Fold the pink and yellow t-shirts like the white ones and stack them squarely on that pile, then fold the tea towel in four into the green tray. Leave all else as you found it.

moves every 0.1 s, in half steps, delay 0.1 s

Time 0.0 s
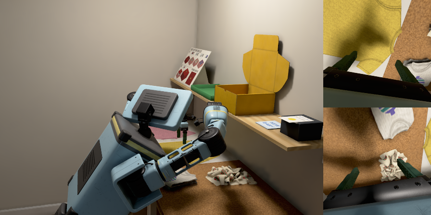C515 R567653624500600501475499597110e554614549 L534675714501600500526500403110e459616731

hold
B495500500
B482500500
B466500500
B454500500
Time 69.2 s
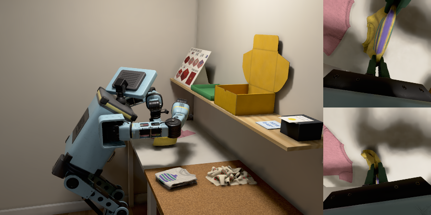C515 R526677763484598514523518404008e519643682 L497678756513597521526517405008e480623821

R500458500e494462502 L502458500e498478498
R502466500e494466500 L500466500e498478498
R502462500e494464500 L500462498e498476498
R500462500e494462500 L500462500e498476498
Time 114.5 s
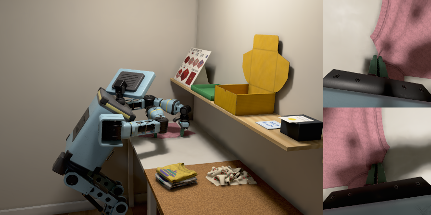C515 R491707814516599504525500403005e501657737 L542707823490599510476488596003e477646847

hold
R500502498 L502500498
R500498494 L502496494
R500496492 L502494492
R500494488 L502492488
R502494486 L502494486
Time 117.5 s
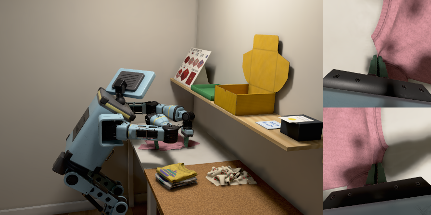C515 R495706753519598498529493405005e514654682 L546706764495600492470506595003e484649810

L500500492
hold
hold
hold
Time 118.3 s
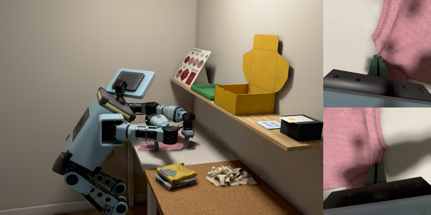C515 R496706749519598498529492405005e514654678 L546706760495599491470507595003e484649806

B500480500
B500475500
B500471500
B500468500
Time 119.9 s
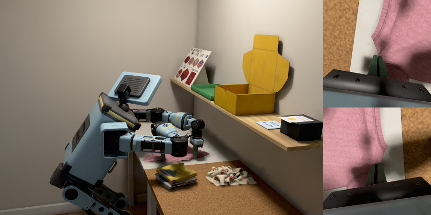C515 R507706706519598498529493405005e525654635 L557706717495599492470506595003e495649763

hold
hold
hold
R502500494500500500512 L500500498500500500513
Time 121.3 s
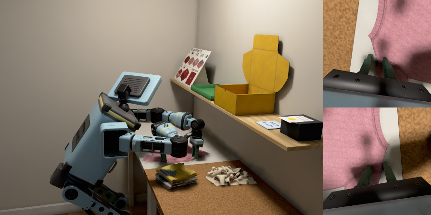C515 R507705704519598498529492405034e525654633 L557705718495599491470507595034e495649763

R498486500 L498486504
R496480502500500500505 L496480504500500500505
R494472506 L494472504
R494466506 L492466506
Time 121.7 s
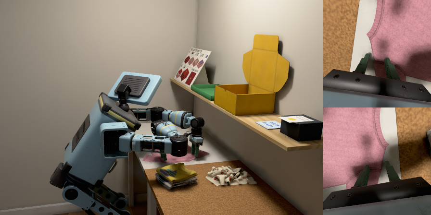C515 R507702704519598498529493405044e525652633 L557702718495599491470507595044e495648765

R496472500500494502500 L490470510502494500500
R498478494500488502500 L490478516504488500500
R498480490498484504500 L490480518504484500500
R498478490498480504500 L488480520504480500500
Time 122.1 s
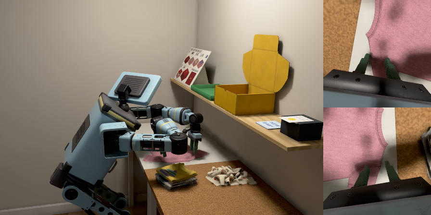C515 R506696704518598499535493407044e525649633 L555696721496600493464505593044e495644769

R498478488498478504500 L484478522504478498500
R498476486498478506500 L482474526504478498500e495474540
R498474486498476506500e496486476 L480474528504476500500e493472540
R498474486500474506500 L478474528506474500500
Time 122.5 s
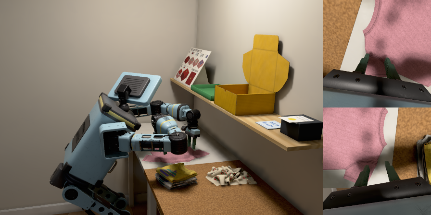C515 R505691701514599500550493414044e524647629 L551691726498600495449503586044e494640777

R498474488500474506500 L476474530506474498500
R498478488498472506500 L472476530506472498500
R500478490498470504500 L470478532504470500500
R502480492498468504500 L468478532504468500500
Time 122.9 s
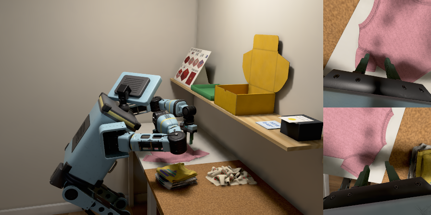C515 R504685698509600502568495426044e523645625 L546685733500600499432501574044e491634786

R502480492496464504500 L466480532502464500500
R500482490496462502500e494480488 L464480532500462502500e479474542
R502482492498462502500e492468484 L460482534500462502500e477476544
R502482492498464502500e494478488 L458482533500464500500e477482544
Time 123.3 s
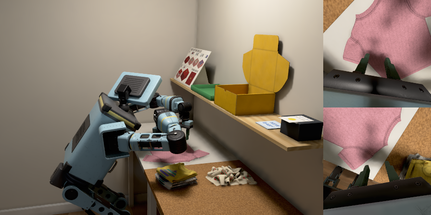C515 R505681697507600503585496448044e522643622 L539681740500600500415500552044e488630796

R500482492498464502500e496492492 L456484533500464500500e475484544
R500484492498462502500 L454484533500462502500e471482544
R502486494496464502500 L454484531500464502500
R502486494496466502500 L454486531500466500500
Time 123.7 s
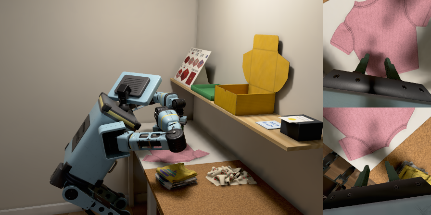C515 R505677695504600503596497474044e521640620 L529677748500600500404500527044e482626807

R500488496498466502500e496488494 L452488529500466500500
R500490496498468504500e494480490 L452490529500466502500
R500490496498470502500e496486496 L454490527500468502500
R500492496498472502500e498494498 L456492525500472502500
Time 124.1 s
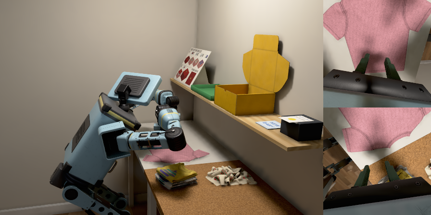C515 R505675694502600502600498498044e520638619 L519675754500600500400500501044e475623816

R500494498498474502500 L460494522500474500500
R500496498498476502500 L462496520500476500500
R500498498498478502500 L464496518500478502500
R500498500498482500500e498488502 L470496516502482502500
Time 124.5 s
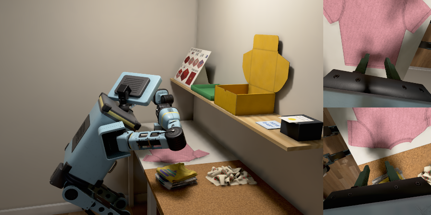C515 R505673693500600501598500518044e520637619 L510673759500600500402500482044e468621823

R500500500500490500500 L482498508502490500500
R500500500500496500500 L494500502
hold
hold
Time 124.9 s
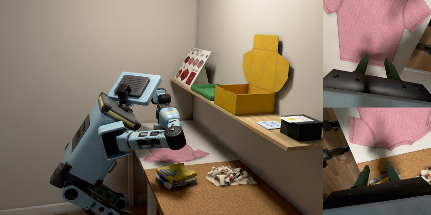C515 R505673693500600500597500525044e520636619 L507673761500600501403500475044e465620825

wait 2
B499501500
B495506500
B490514500
R496498502 B485522501
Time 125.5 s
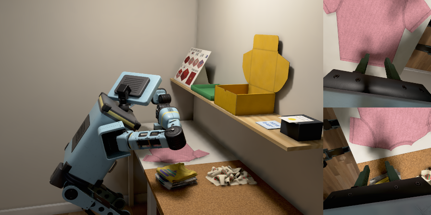C515 R504673694500600500597500525044e519636620 L507673761500600501403500475044e464621826

B481527501
B479531501
B478532501
B477532501
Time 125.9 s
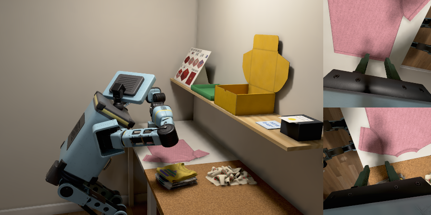C515 R494673703500600500597500525044e509636629 L496673771500600501403500475044e454621835

B479530501
B482527500
B485521500
B490514500
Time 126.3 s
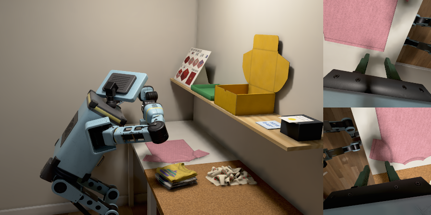C515 R481673714500600500597500525044e497636640 L483673782500600500403500475044e441621846

B495507501
hold
hold
hold
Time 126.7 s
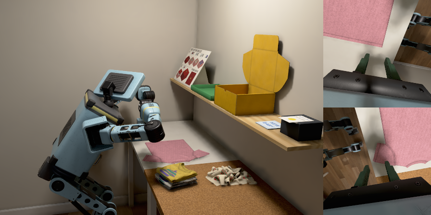C515 R478673717500600500597500525044e493636643 L479673785500600500403500475044e437621849

hold
hold
hold
hold
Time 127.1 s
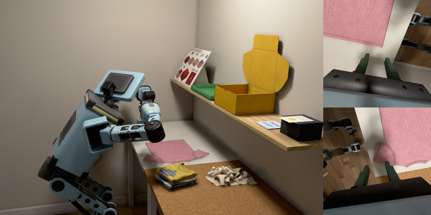C515 R478673717500600500597500525044e493636643 L480673785500600501403500475044e438621849

R498514498 L496514496
R498530494 L494530492
R498540492 L492540488
R498542492 L490544486
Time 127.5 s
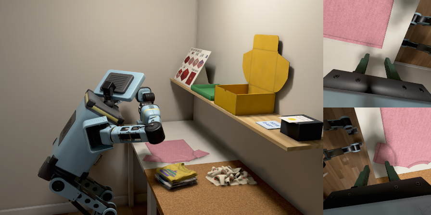C515 R478677716500600500597500525044e493638642 L479677784500600501403500475044e438622849

R494546492 L490548488
R496548492 L490548488e510516498
R496548492 L492548488e510516498
R496548492 L492548490e510518498
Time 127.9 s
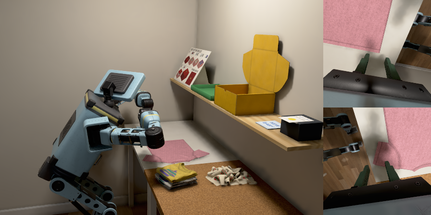C515 R477688715500600500597500525044e493644640 L477688781500600501403500475044e441626848

R498546494 L494546492498500500500e508518500
R500542496 L496544494
R500538498 L498540496
R500536500 L498536498
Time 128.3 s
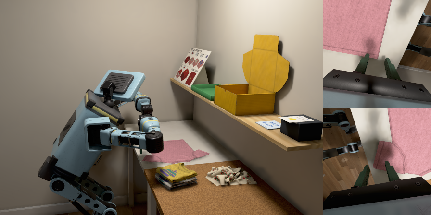C515 R476697714500600500597500525044e493649638 L476698779500600500403500475044e443630848

R498532500 L500530500
R498528500 L500528500
R500524500e500508496 L500524500
R500520500e500504496 L500520500
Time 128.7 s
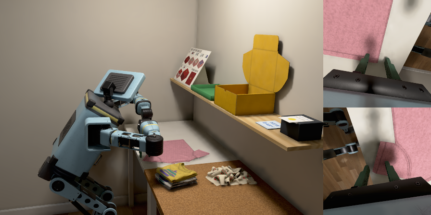C515 R476704713500600500597500525044e493654638 L476704779500600500403500475044e444634848

R500516500 L500516500
R500512500 L500512500
R500508500 L500508500
R500504500
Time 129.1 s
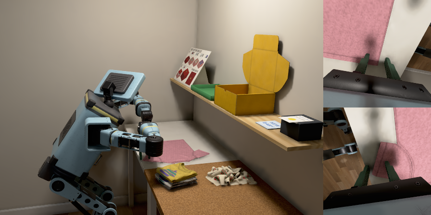C515 R476707713501600500597500525044e492655638 L476707779500600500403500475044e445636848

hold
hold
R502504500500500502495 L502504502500500502496
R504504502500500502491 L504504502500500502491
R506504502 L504504502
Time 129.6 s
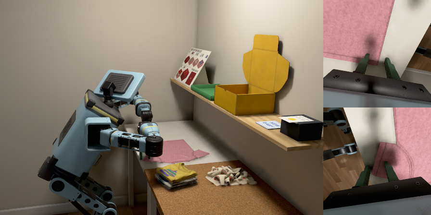C515 R477707714501600500597499525036e492655638 L476707779501600500403501475037e445636848

R504504502500500502494 L504504502500500502496
R504504502 L506504502
R504504500498500502496 L506504502500500502495
R506504502 L506504502
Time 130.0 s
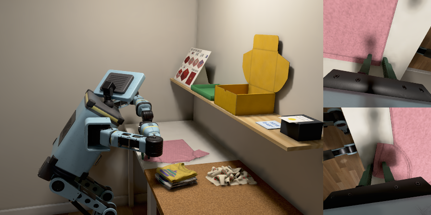C515 R478707714500600500597500525025e492655638 L477707779500600500403500475026e445636848

R506504502500500500496 L504504502500500500495
R506504500 L506504502
R504504500500500500495 L504504502500500500496
R506504502 L506504502
